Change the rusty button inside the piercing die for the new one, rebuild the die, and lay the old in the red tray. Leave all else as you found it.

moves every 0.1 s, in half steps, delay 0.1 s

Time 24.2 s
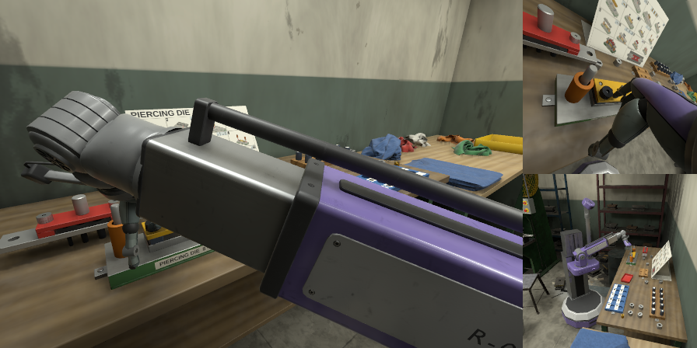C519 R454563341500600500511500599065t515490622i515603619m506536587r492531579l482532570e478519307

R480498508
R457498512
R447500497
R453500472
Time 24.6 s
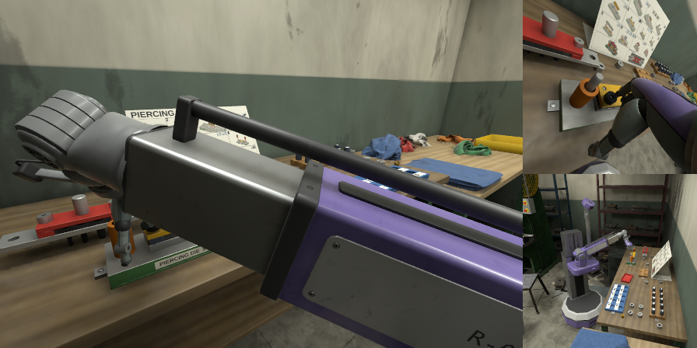C519 R448562343500600500512500599067t515490622i513608616m506536587r492531579l482532570e471519308

R477500451i503495502
R509500445i501490504
R541500461i499489504
R557500489i495490503
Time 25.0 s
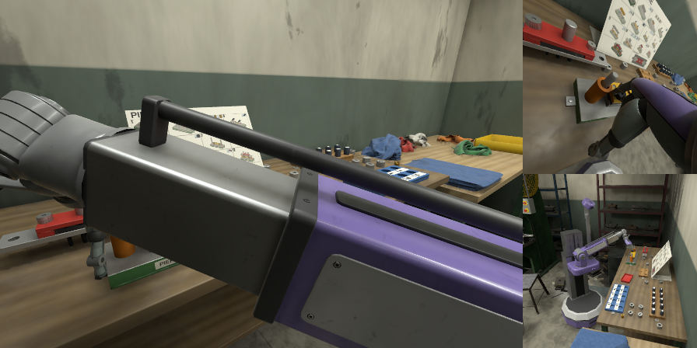C519 R446562334500600500510500599065t515490622i523605619m506536587r492531579l482532570e471519301

R556500528i492493502
R528500553i497501500
R472498549i499504499
R425498526
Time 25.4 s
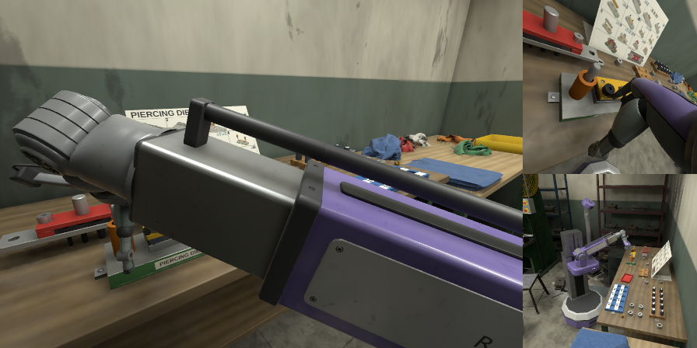C519 R452563341500600499512500599063t515490622i512601619m506536587r492531579l482532570e475519306

R424500483i504503499
R460502445i506495503
R534500444
R583496472i500499500
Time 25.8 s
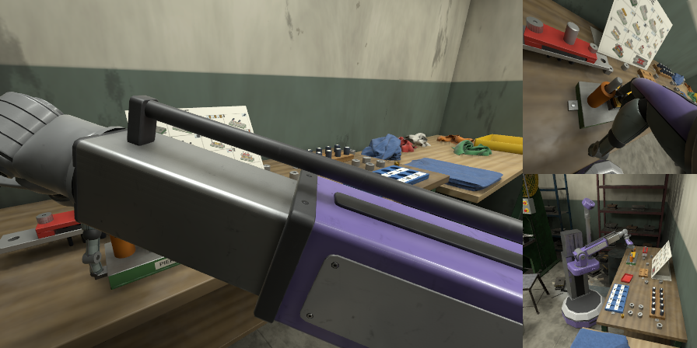C519 R444563335500600500512500599065t515490622i517603619m506536587r492531579l482532570e468519301

R578498520
R536498552500500500500i497502499
R467498552i499501500
R421498527
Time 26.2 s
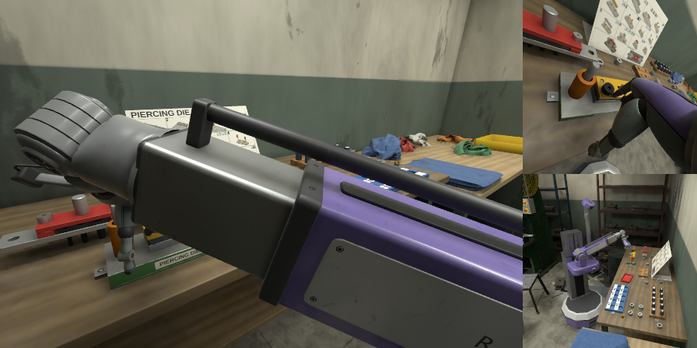C519 R451563341500600500512500599065t515490622i513604618m506536587r492531579l482532570e475519306

R426500483
R464502446i504494503
R535498446
R583496474
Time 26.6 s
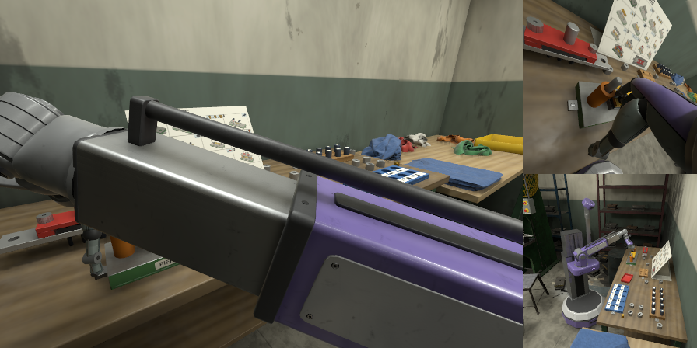C519 R444563335500600500512500599064t515490622i516603619m506536587r492531579l482532570e468519301

R576498519
R534500552i499502499
R467500552
R423498527
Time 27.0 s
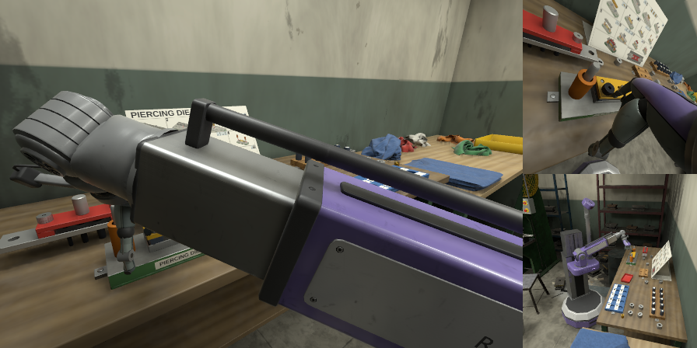C519 R452563341500600500512500599065t515490622i514604618m506536587r492531579l482532570e475519306

R426498483
R466500446i503493503
R535498446
R581498474i500499500
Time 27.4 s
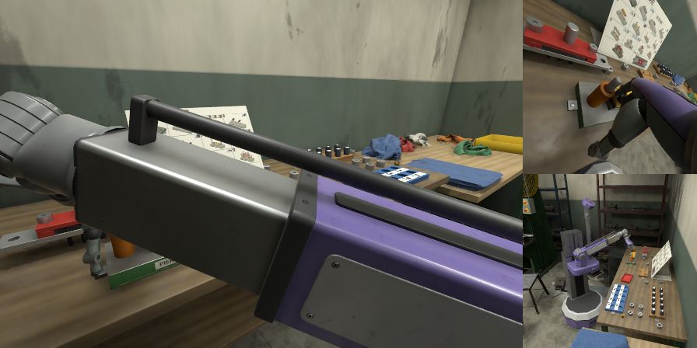C519 R444563335500600500511500599064t515490622i516602619m506536587r492531579l482532570e469519301

R576500517i499501500
R534500552
R465498552
R421498527
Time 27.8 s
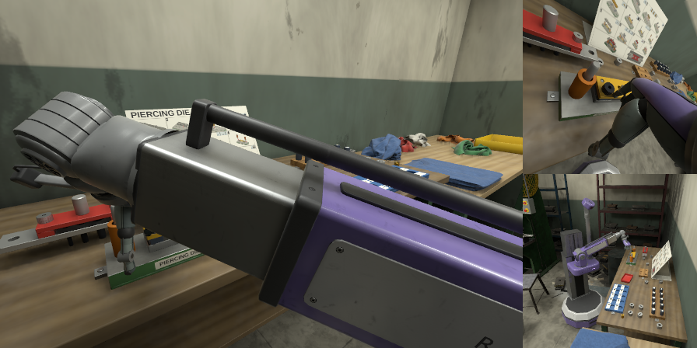C519 R451563341500600500512500599065t515490622i514605618m506536587r492531579l482532570e475519306

R426498481
R466502446i503494503
R535498448
R582498476i500499500
